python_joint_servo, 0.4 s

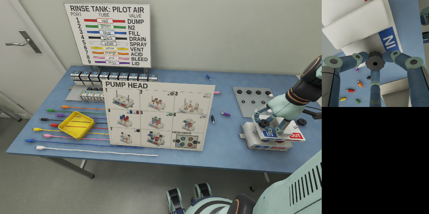R joints 47 2 120 10 51 -165, 247 -264 137, 1 0 -100, -38 92 0, 29, tips 0 -23 145, 19 11 146, -20 11 146. Torso joints 221. Base. Head -10 53. Camera 48 197 610, 59 -11 -80, -17 -98 0
arm.servo_j([0.823, 0.031, 2.102, 0.173, 0.894, -2.884])
arm.gripper.move(0.029)
arm.move_thumb(0.000, -0.023, 0.145)
arm.move_index(0.019, 0.011, 0.146)
arm.move_middle(-0.020, 0.011, 0.146)
torso.move(0.221)
base.move(0.000, 0.000, 0.000)
head.move(-0.176, 0.926)

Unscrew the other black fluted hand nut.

arm.servo_j([0.822, 0.028, 2.103, 0.172, 0.895, -2.880])
arm.gripper.move(0.036)
arm.move_thumb(0.000, -0.026, 0.146)
arm.move_index(0.022, 0.013, 0.146)
arm.move_middle(-0.023, 0.013, 0.146)
